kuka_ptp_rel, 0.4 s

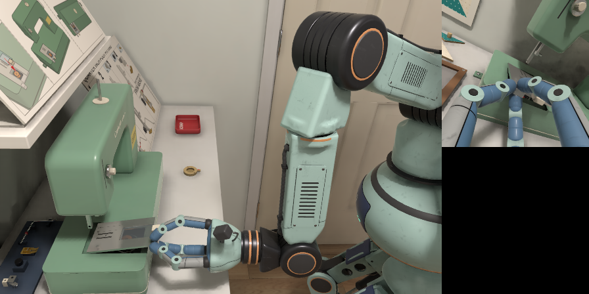R joints -51 57 116 35 -92 84, 443 390 97, 96 27 -1, 27 -96 -1, 5, tips 0 -8 146, 9 6 146, -11 7 146. Torso joints 260. Base. Camera 226 793 576, 22 -83 -52, -96 -29 5

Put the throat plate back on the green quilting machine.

PTP_REL {A1 -0.32, A2 -5.49, A3 1.70, A4 2.71, A5 13.84, A6 -2.52}
GRIP(0.0)
SET_thumb({thumb_x -1.0, thumb_y -1.8, thumb_z 1.2})
SET_index({index_x 0.7, index_y 0.2, index_z -0.2})
SET_middle({middle_x -0.8, middle_y 0.0, middle_z 0.5})
